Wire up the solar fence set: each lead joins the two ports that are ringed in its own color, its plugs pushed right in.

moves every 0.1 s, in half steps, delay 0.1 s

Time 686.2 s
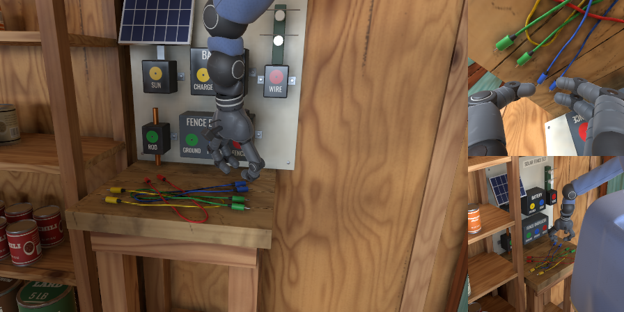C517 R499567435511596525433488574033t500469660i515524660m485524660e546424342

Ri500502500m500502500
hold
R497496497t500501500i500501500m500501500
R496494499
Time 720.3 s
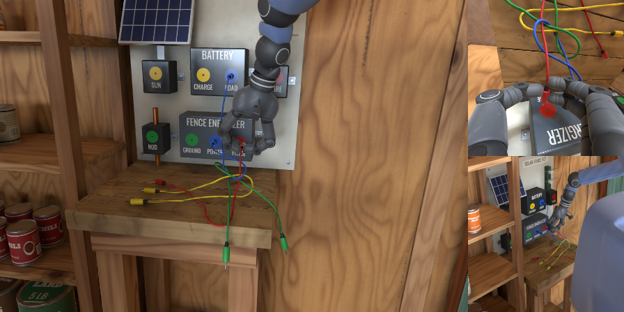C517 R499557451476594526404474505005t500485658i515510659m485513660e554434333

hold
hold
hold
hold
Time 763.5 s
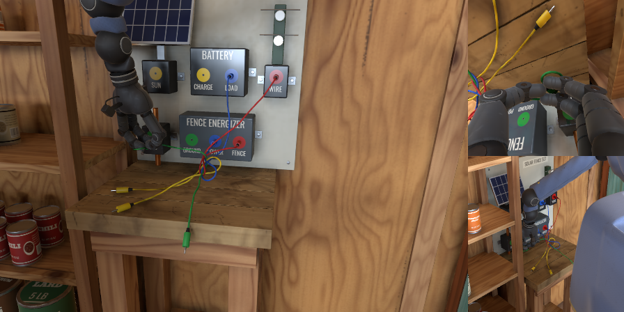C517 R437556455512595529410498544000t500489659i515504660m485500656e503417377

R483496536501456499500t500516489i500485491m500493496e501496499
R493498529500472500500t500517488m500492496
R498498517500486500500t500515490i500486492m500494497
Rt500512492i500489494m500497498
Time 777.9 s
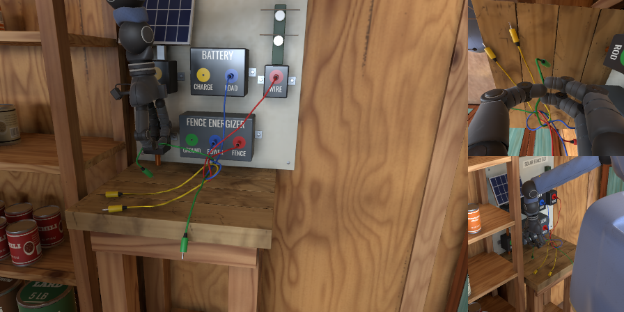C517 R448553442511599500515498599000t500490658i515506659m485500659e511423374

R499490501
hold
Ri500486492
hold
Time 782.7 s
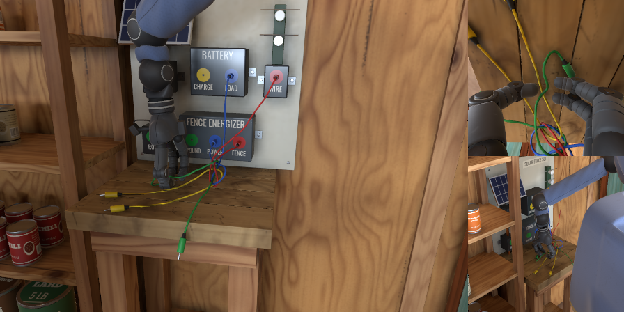C517 R460572434511599501513498599024t500476658i515522660m485522660e521433370

R488476508503470494500
R486484512503468494500
R487492518503466494500
R484498521503466494500
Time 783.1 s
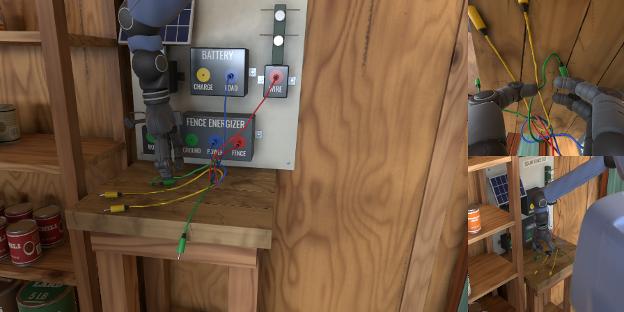C517 R458568436514599505491496600024t500476658i515522660m485522660e517429371

R481500521504468496500
R482498519504468496500e483490509
R485498519504468496500e485490508
R484500518506468497500e489494506
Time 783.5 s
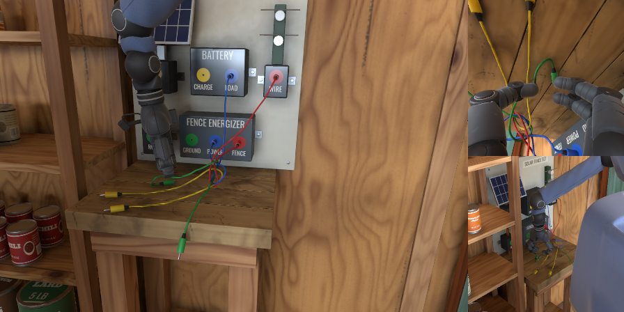C517 R455569441515598511467494594024t500476658i515522660m485522660e513426374

R487502515506474497500
R491498510504482498500
R493498505501490499500
hold
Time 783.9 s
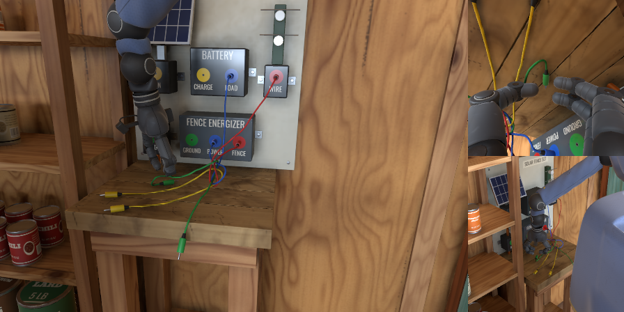C517 R452569444515598517451492587024t500476658i515522660m485522660e512425374

R497498500
hold
hold
R496506499
R494516497497500500500
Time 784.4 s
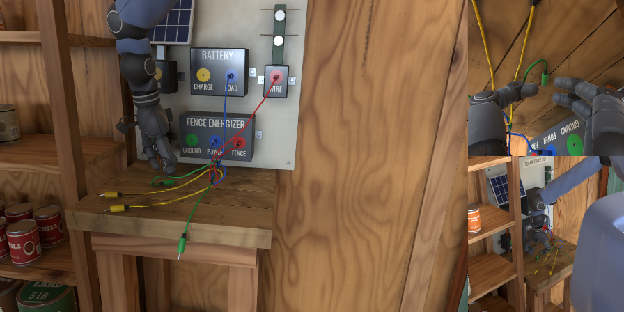C517 R452569444515598517450493586024t500476658i515522660m485522660e512426374

R494528497
R494534500496502499500
R496532499
R497526500
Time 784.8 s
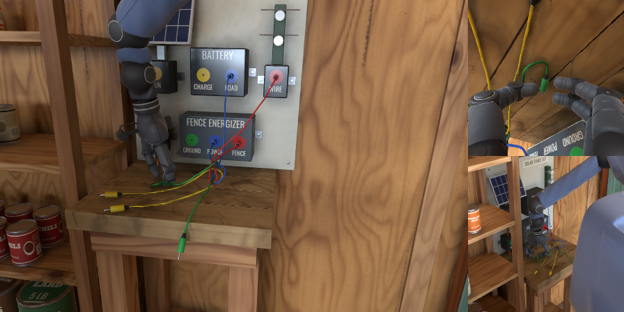C517 R451576444515598514451495587024t500476658i515522660m485522660e510431377

R499516499e496514504
R499508499e499506501
hold
R497502497
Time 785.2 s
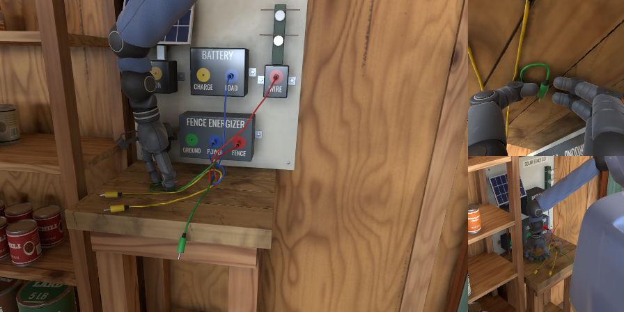C517 R452579444515598514451495587024t500476658i515522660m485522660e509433377

hold
Ri500501501
Rt500504500i500497501m500496500
R494500495t500505500i500496501m500495500
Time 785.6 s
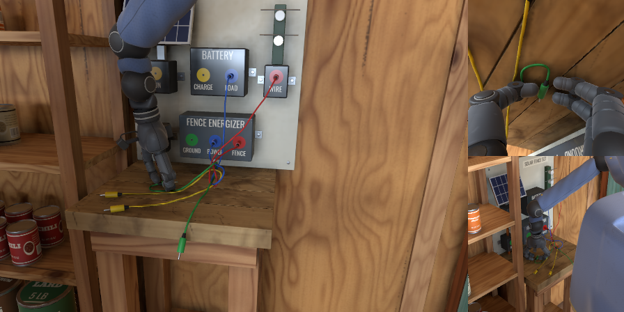C517 R452579444515598514451495587023t500476658i515521659m485522660e509433377

R493498493m500495500
R494498495t500504500i500496501m500495500
Rt500503500i500496501m500495500
R497500497t500503500i500496501m500495500
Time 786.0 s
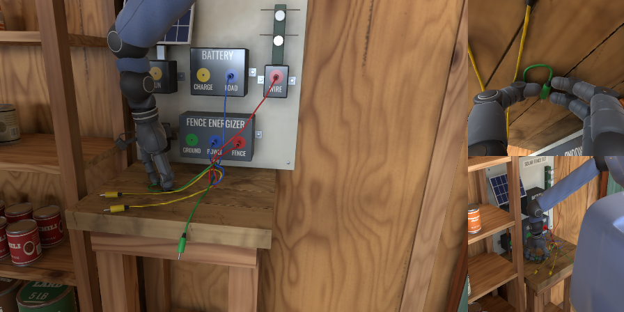C517 R451579444515598514451495587012t500482659i515517659m485516660e509433377

Rt500504500i500496501m500495500
Rt500504500i500501501m500495500
Rt500500499i500500501m500499500
Rt500503498i500497499m500496498
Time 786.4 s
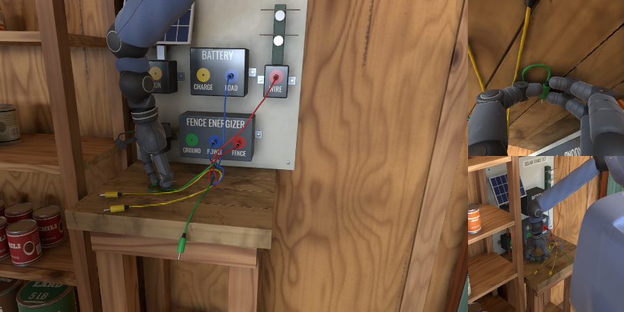C517 R451579443515598514451495587007t500484659i515515660m485512661e509433377

Rt500504497i500496499
Rt500504498
hold
Rt500504498m500496498
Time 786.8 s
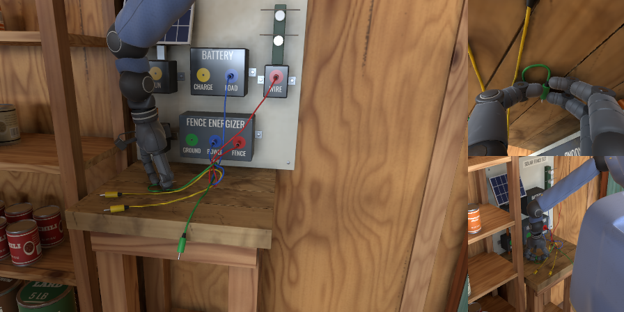C517 R451579443515598514451495587006t500484659i515514659m485512661e509433377

Rt500505497i500496499
hold
Rt500506497m500495497
hold
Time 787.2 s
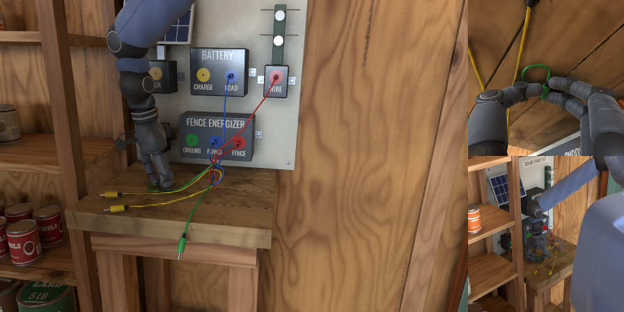C517 R451579443515598514451495587006t500484658i515513659m485512661e509433377

Rt500507497i500495499m500494497
hold
Rt500508496i500494498m500493496
hold
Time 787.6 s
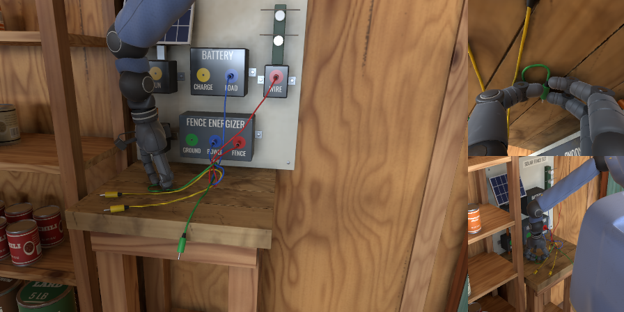C517 R451579443515598514451495587005t500484659i515513659m485512661e509433377

Rt500509495i500494498m500492496
hold
R499496499500498500500t500510494i500493497m500491495
R499486499500496500500
